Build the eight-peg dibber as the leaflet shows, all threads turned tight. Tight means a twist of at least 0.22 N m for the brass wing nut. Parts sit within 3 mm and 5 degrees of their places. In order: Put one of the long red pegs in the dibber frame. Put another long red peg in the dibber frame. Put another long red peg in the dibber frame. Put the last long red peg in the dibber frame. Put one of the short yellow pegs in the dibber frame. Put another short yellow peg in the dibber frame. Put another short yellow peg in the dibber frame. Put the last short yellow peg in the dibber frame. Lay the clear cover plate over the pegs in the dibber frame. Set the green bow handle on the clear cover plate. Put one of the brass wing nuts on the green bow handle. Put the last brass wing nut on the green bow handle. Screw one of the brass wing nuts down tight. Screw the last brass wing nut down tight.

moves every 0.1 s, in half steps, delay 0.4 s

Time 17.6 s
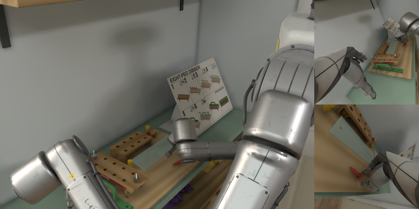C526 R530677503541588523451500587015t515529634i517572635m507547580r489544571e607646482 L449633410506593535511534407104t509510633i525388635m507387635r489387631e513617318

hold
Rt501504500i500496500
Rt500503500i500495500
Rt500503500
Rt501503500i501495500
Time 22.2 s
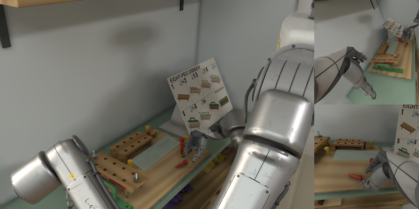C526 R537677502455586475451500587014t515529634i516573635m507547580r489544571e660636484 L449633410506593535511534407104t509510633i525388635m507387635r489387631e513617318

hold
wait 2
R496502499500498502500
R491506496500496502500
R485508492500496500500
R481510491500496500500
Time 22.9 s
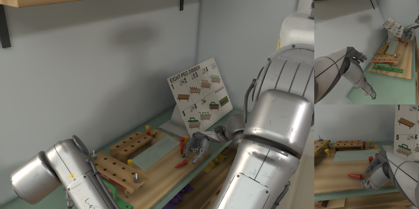C526 R537678502453584473451500587014t515529634i516573635m507547580r489544571e662635483 L449633410506593535511534407104t509510633i525388635m507387635r489387631e513617318

R487508493500496500500
R495506497t500502500i500498500
Rt501505500i501495500
R500502500
Rt501505500i501495500
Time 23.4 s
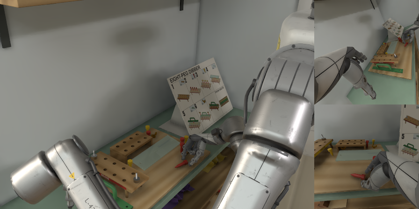C526 R533681500453584471447500585014t515529634i516573635m507547580r489544571e658637484 L449633410506593535511534407104t509510633i525388635m507387635r489387631e513617318

Rt501504500i500495500
Rt501504500i500495500
R502500500t500501499i500498499
R504488501t501506498i501495498m500500499r500500499
R502472500t501510497i501491497m500500496r500500497
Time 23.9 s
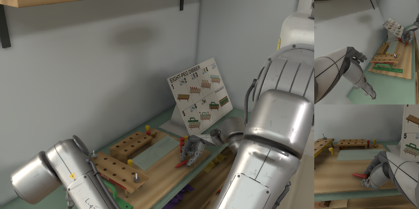C526 R533681500454584471447500585007t516533634i517567636m507547580r489544571e657637484 L449633410506593535511534407104t509510633i525388635m507387635r489387631e513617318

R491456496504496499500t501509498i501493498e488502524
R477450492511492497500t500505499i500496499m500500497r500500497e472508532
R461460491520486493500t500505499i500495499m500500497r500500497
R448472485528480488500t500505499i500496499m500500497r500500497
R440478484529478489500t500505499m500500497r500501497
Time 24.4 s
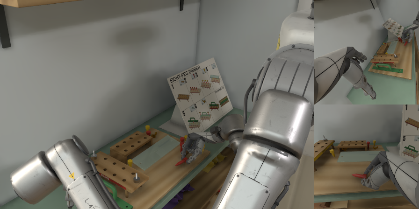C526 R532676500454584472446499584005t516535634i517565635m507548577r489544569e657637487 L449633410506593535511534407104t509510633i525388635m507387635r489387631e513617318

R438480483529478489500t500506498i501495498m500500497
R441480482529478489500t500505499
R441478482528478488500t500505499e413506535
R440480484528478488500e412502534
R440480484529478489500e411500530
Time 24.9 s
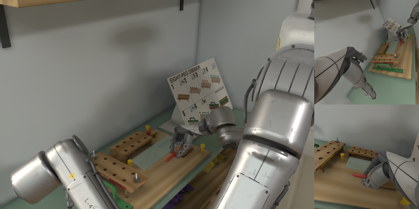C526 R518668496466593487432486572006t516534634i517565635m507548573r489545564e639642495 L449633410506593535511534407104t509510633i525388635m507387635r489387631e513617318

R441482482529478489500e412498524
R441480482529478489500e413492520
R443480482529478489500e415488519
R443480482529478491500t500506498e416486517
R443482482527478490500t500506498i501496499e416482515
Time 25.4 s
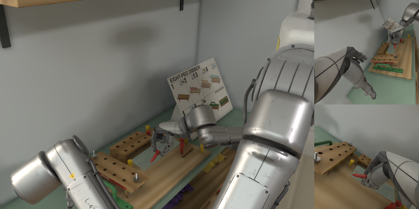C526 R502664492478597508417477551006t516534634i517565635m507548572r489545564e615643502 L449633410506593535511534407104t509510633i525388635m507387635r489387631e513617318

R443482482528478488500t500505498
R443482482529478489500t500506499
R443482482529478489500t500507498i500494498r500500499
R443482482528478488500t500508498i500493498m500500498r500501498
R443482482527478490500t500509498i501491498m500500497r500501498
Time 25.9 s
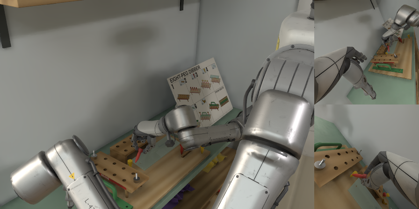C526 R486659488484594531407475526006t516534634i518565635m507548572r489545564e593638506 L449633410506593535511534407104t509510633i525388635m507387635r489387631e513617318

R443482482529478491500t500510497i502490497r500501498
R445482483529478489500t500511497i502489497m500501498r500501498
R445482483528478488500t500511497e430460500
R445484483528478488500t500511497
R444484485529478491500t500511497m500500499
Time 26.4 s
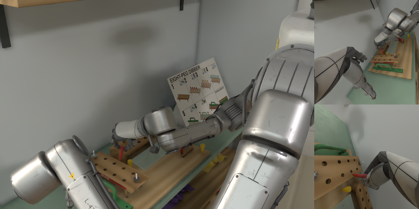C526 R469654484485583553402482500005t516535634i517565635m507548569r489546562e573631506 L449633410506593535511534407104t509510633i525388635m507387635r489387631e513617318

R448488485527478490500t500511497
R462504489520484493500t500511497
R475520492514488495500t500511497
R490526498t500511497
R500526498t500511497
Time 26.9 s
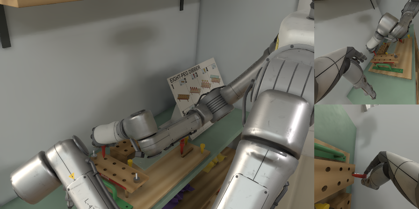C526 R453650480481568571403496478006t516535634i517565635m507549568r489547560e555620504 L449633410506593535511534407104t509510633i525388635m507387635r489387631e513617318

R504516499t500509497i501491497
Rt499505498i500495498
Rt499504499i500496499m500499502r500499501
Rt499505499m500499503r500499502
Rt500505499m500499503r500499503
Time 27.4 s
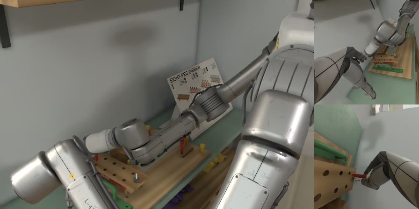C526 R449656478479563574404500472006t516535634i517565635m507549568r489547560e553620501 L449633410506593535511534407104t509510633i525388635m507387635r489387631e513617318

Rt499505499m500500503
Rt499504499
Rt499504499
Rt499503499i500496499
R501492502t500501500i500499500
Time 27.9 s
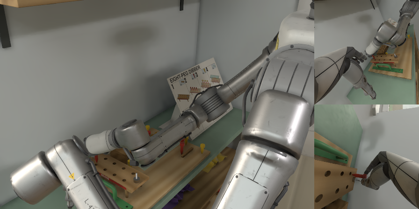C526 R449656478479564574404500472006t516535634i517566636m507548571r489545563e553620501 L449633410506593535511534407104t509510633i525388635m507387635r489387631e513617318

R501486502t500499500i500501500m500500499
R504476501
R504472499t500499500i500501500
R502474499t500499500i500501500
R502482500t500497500i500503500e490490506
Rt499495500i499506500m500500502r500499502
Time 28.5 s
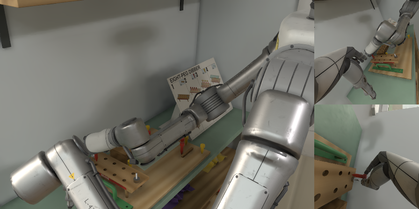C526 R449654479479564574404500472008t516533634i517567636m507548571r489545564e553619502 L449633410506593535511534407104t509510633i525388635m507387635r489387631e513617318

Rt499497500m500498504r500499505
Rm500499505r500499505
R504496501m500499504r500499505
hold
Ri500499500m500500502
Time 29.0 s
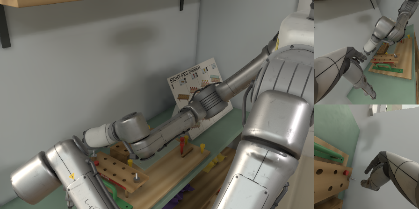C526 R449650478479564574404500472014t515529634i516572636m507547573r489544566e552618503 L449633410506593535511534407104t509510633i525388635m507387635r489387631e513617318

Rm500500502r500500501
Rm499500502
Rm499501502
hold
R504496501
R504482501
R509466504
R524460510493508504500m500500501
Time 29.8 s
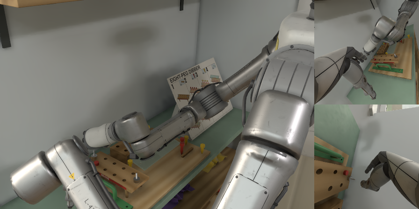C526 R449650478479564574404500472015t515529634i516573636m506546579r489544571e552618503 L449633410506593535511534407104t509510633i525388635m507387635r489387631e513617318

R541464516486518509500
R556476522481524512500
R564486526478526513500
R568492527476528513500
R568494527476528513500
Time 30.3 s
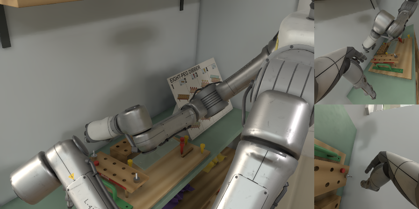C526 R454643480481567571403495478015t515529634i516573636m507547580r489544571e555619505 L449633410506593535511535407104t509510633i525388635m507387635r489387631e513617318

R568494527476528513500e549528501
R570494527479530511500e549526501
R570494527479530511500
R570494527476528513500
R570494527476528513500
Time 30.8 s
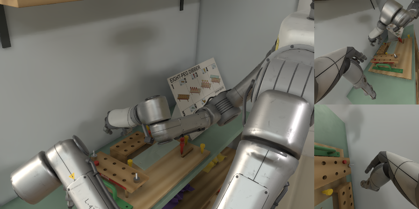C526 R471641487488580558402482505015t515529634i516573636m507547580r489544571e569628507 L449633410506593535511535407104t509510633i525388635m507387635r489387631e513617318

R569494529476528513500
R569494529478528513500
R570496527479528511500e554522488
R570494527477528511500e555520486
R572494527476530513500e558518481
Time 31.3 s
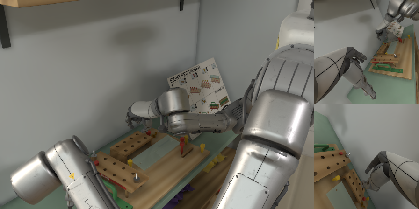C526 R489640493491590542409475534015t515529634i516573636m507547580r489544571e585636506 L449633410506593535511535407104t509510633i525388635m507387635r489387631e513617318

R572496527476530513500
R572496527476528513500
R572496527478528513500
R572496527479528511500
R570496527477528511500e557508475
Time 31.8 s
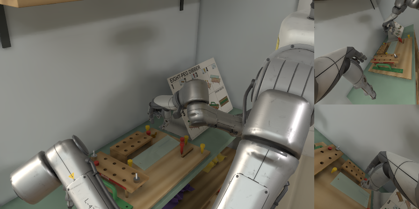C526 R507639500488597523425476562015t515529634i516573636m507547580r489544571e602642501 L449633410506593535511534407104t509510633i525388635m507387635r489387631e513617318

R570496527476528513500e559506475
R572498527476528513500
R570496527478528513500
R562496523481524510500
R553496519484520508500e533504448
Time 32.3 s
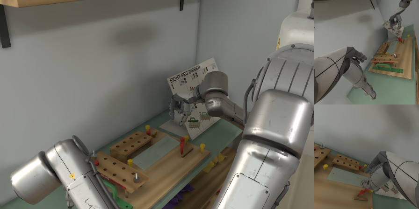C526 R525638507480598505446484583015t515529634i516573636m507547580r489544571e619644494 L449633410506593535511534407104t509510633i525388635m507387635r489387631e513617318

R543496517486516509500e493508358
R532498512488512505500e439500282
R521502505496508501500e436488330
Re468490428
hold
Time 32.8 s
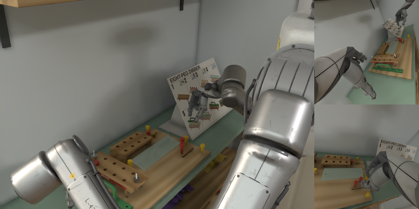C526 R540637512470595492465497593015t515529634i516573636m507547580r489544571e629646475 L449633411506593535511534407104t509510633i525388635m507387635r489387631e513617318

hold
hold
hold
hold
hold
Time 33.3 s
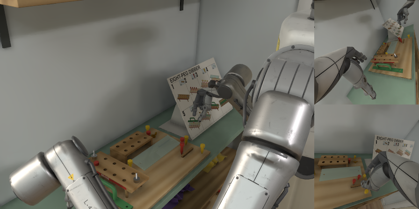C526 R542637513469595491468498595015t515529634i516573636m507547580r489544571e622644454 L449633410506593535511534407104t509510633i525388635m507387635r489387631e513617318

R500500498
hold
hold
hold
hold
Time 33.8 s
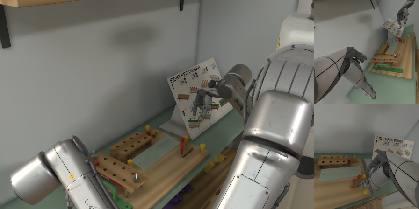C526 R542637513469595491468498595015t515529634i516573636m507547580r489544571e622644453 L449633410506593535511534407104t509510633i525388635m507387635r489387631e513617318

R502496500
hold
hold
hold
hold
hold
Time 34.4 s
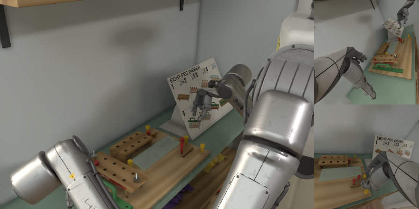C526 R542637513469595491468498595015t515529634i516573636m507547580r489544571e621644453 L449633410506593535511534407104t509510633i525388635m507387635r489387631e513617318

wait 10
R501506502500494500500e512504517
R497516505500488500500e528506538
R493530511500480500500e545506560
R490540514500472500500e561504580
R488546516500466500500e566498594
R486546515498464500500e563490597
R486546515498464500500e550486584
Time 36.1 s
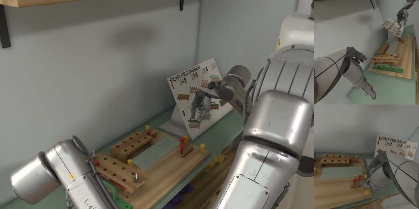C526 R541640513470595489460498592015t515529634i516573636m507547580r489544571e627645461 L449633410506593535511535407104t509510633i525388635m507387635r489387631e513617318

R486546515500466500500e539486569
R486548515500466500500e530488563
R486548515500464502500
R486546515498466501500
R487542513498468500500
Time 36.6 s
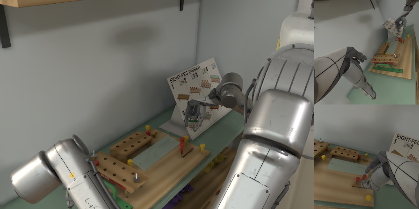C526 R536653517477595480433499574015t515529634i516573636m507547580r489544571e641643484 L449633410506593535511534407104t509510633i525388635m507387635r489387631e513617318

R491532510500476500500
R494520507500484502500
R497508503500492502500
hold
hold
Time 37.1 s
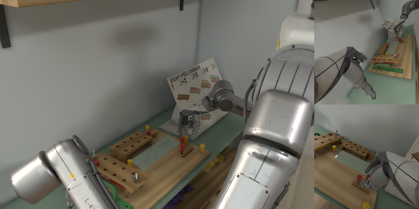C526 R533665520485595473414501552015t515529634i516573636m507547580r489544571e645639499 L449633411506593535511534407104t509510633i525388635m507387635r489387631e513617318

R504500501
hold
hold
hold
R499502496
R497508489
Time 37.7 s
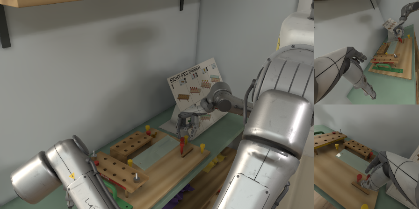C526 R532666520485595473413500548015t515529634i516573636m507547580r489544571e645639501 L449633410506593535511534407104t509510633i525388635m507387635r489387631e513617318

R494514484
R492516484
R495512488
R498506493t500502500i500496499
Rt501505500i501493499
R502502499
